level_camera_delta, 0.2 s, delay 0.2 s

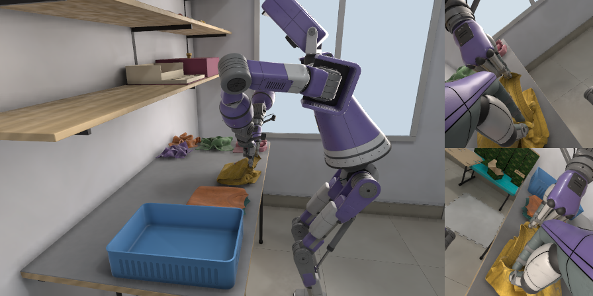R 150 474 1306, 0 100 0, -29 0 -96, 0, tips 16 40 123, 17 54 124, 7 45 63, -10 43 56. L 110 474 1178, 0 100 0, -24 0 -97, 0, tips 15 -39 123, 16 -55 124, 7 -45 62, -10 -43 56. Base. Camera 569, -1 32 95, 100 3 0

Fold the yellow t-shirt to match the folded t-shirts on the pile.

R471463508500503500500t501513495i502487495m500499501r500499501 L473465506500494500500t501487495i502513495m500501501r500501500 B500500500
